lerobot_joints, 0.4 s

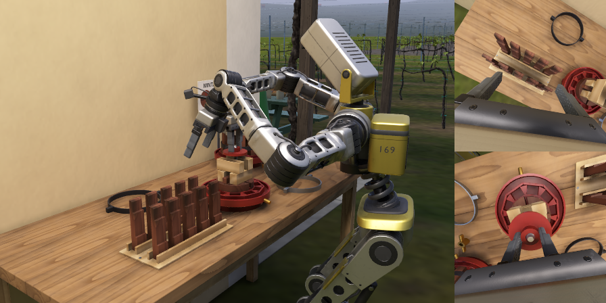R joints 114 2 -101 75 -65 87 85, 442 51 205, 0 0 -100, 26 97 0, 35. L joints 79 75 -42 110 -95 104 -149, 429 380 285, 44 0 -90, 0 -100 0, 110. Torso joints 351. Base. Camera -100 1476 598, 36 -90 -26, -93 -37 -1
{"right_j1.pos": 113.7, "right_j2.pos": 2.1, "right_j3.pos": -101.2, "right_j4.pos": 75.1, "right_j5.pos": -64.7, "right_j6.pos": 86.8, "right_j7.pos": 84.9, "right_grip.pos": 32, "left_j1.pos": 78.9, "left_j2.pos": 75.1, "left_j3.pos": -42.3, "left_j4.pos": 110.3, "left_j5.pos": -94.6, "left_j6.pos": 103.6, "left_j7.pos": -149.0, "left_grip.pos": 100, "t1.pos": 350.8, "forward.pos": 0.0, "left.pos": 0.0, "turn_left.pos": 0.0}

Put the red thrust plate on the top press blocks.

{"right_j1.pos": 112.1, "right_j2.pos": 2.3, "right_j3.pos": -102.3, "right_j4.pos": 76.4, "right_j5.pos": -66.0, "right_j6.pos": 84.8, "right_j7.pos": 85.6, "right_grip.pos": 23, "left_j1.pos": 78.9, "left_j2.pos": 75.1, "left_j3.pos": -42.3, "left_j4.pos": 110.4, "left_j5.pos": -94.6, "left_j6.pos": 103.6, "left_j7.pos": -148.9, "left_grip.pos": 100, "t1.pos": 351.0, "forward.pos": 0.0, "left.pos": 0.0, "turn_left.pos": 0.0}
